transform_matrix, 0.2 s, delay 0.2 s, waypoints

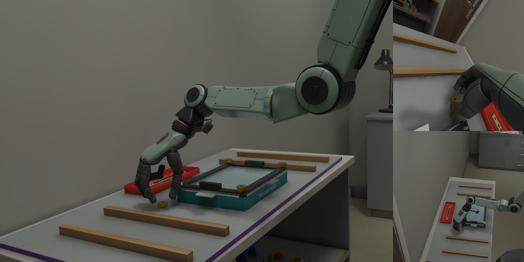R 619 -165 49, 0 0 -100, 90 43 0, 33, tips 19 31 148, 31 82 150, 8 82 150, -13 49 80. Base. Camera 274 880 370, 23 -96 -15, -97 -22 -6
matrix: -0.427 0.904 -0.004 0.619 0.904 0.427 -0.001 -0.165 0.001 -0.004 -1.000 0.049; gripper: 0.033; thumb: 0.019 0.031 0.148; index: 0.031 0.082 0.150; middle: 0.008 0.082 0.150; ring: -0.013 0.049 0.080
base: 0.000 0.000 0.000

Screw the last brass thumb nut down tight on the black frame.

matrix: -0.421 0.907 -0.002 0.621 0.907 0.421 0.000 -0.167 0.001 -0.002 -1.000 0.030; gripper: 0.031; thumb: 0.020 0.031 0.149; index: 0.031 0.081 0.149; middle: 0.008 0.081 0.149; ring: -0.013 0.049 0.079
